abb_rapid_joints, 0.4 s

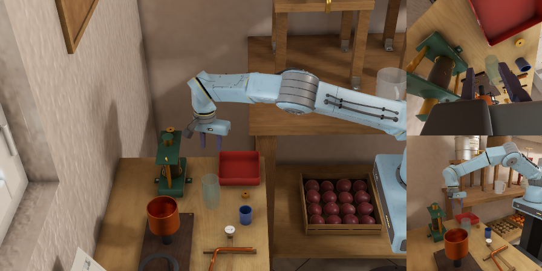R joints -9 66 -49 67 31 85 39, 700 -119 145, 2 14 -99, -96 28 2, 40. Torso joints 582. Camera 545 1181 1224, 10 -78 -62, -100 -7 -6
MoveAbsJ [-8.7,65.7,-48.6,66.7,30.9,84.6,39.3], vmax, fine, tool0;
g_MoveTo 40.1;
Set_torso [581.8];

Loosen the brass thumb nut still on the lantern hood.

MoveAbsJ [-4.5,70.5,-59.3,52.3,39.6,90.5,82.7], vmax, fine, tool0;
